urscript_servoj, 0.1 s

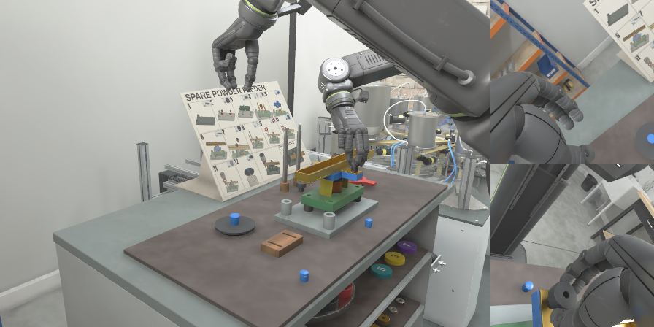R joints 108 37 -116 94 145 -80 -102, 429 -121 144, -5 3 -100, -81 59 6, 24, tips 12 21 105, 20 57 106, 5 56 105, -8 34 55, -18 32 50. L joints 135 40 -114 105 91 -71 64, 534 138 321, 0 0 -100, -100 0 0, 25, tips 13 -21 105, 20 -58 105, 5 -58 105, -8 -34 56, -18 -33 50. Torso joints 717. Base. Camera 29 688 397, 64 -71 -29, -75 -67 0
servoj([1.8835, 0.6538, -2.0235, 1.6341, 2.5268, -1.4007, -1.7795]) # right
rq_move(181) # right
set_thumb([0.012, 0.021, 0.105]) # right
set_index([0.020, 0.057, 0.106]) # right
set_middle([0.005, 0.056, 0.105]) # right
set_ring([-0.008, 0.034, 0.055]) # right
set_little([-0.018, 0.032, 0.050]) # right
servoj([2.3527, 0.6897, -1.9829, 1.8319, 1.5918, -1.2311, 1.1174]) # left
rq_move(177) # left
set_thumb([0.013, -0.021, 0.105]) # left
set_index([0.020, -0.058, 0.105]) # left
set_middle([0.005, -0.058, 0.105]) # left
set_ring([-0.008, -0.034, 0.056]) # left
set_little([-0.018, -0.033, 0.050]) # left
set_torso([0.717])
set_base([0.000, 0.000, 0.0000])

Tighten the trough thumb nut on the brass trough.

servoj([1.9493, 0.8014, -2.0895, 1.7977, 2.5172, -1.0942, -1.4525]) # right
rq_move(192) # right
set_thumb([0.013, 0.025, 0.103]) # right
set_index([0.020, 0.054, 0.104]) # right
set_middle([0.005, 0.053, 0.105]) # right
servoj([2.3527, 0.6885, -1.9829, 1.8327, 1.5912, -1.2313, 1.1193]) # left
rq_move(176) # left
set_thumb([0.013, -0.020, 0.104]) # left
set_little([-0.018, -0.033, 0.051]) # left
set_base([0.000, 0.000, -0.0001])
